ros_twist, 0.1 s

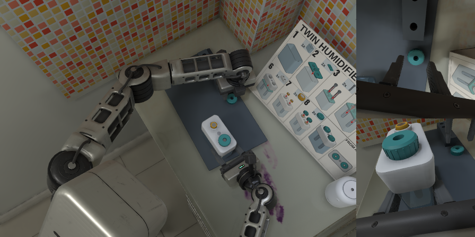R 437 225 61, -17 91 -38, 98 18 0, 51. L 541 381 57, 0 0 -100, 100 -8 0, 44. Base. Camera 258 -7 1108, 8 34 -94, 93 -36 -5

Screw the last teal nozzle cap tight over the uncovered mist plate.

right_twist: {linear: {x: 0.000, y: 0.000, z: 0.000}, angular: {x: 0.00, y: 0.00, z: 0.00}}
right_gripper: {position: 0.041}
left_twist: {linear: {x: 0.005, y: -0.002, z: -0.045}, angular: {x: 0.00, y: 0.00, z: 0.00}}
left_gripper: {position: 0.044}
cmd_vel: {linear: {x: 0.000, y: 0.000}, angular: {z: 0.00}}
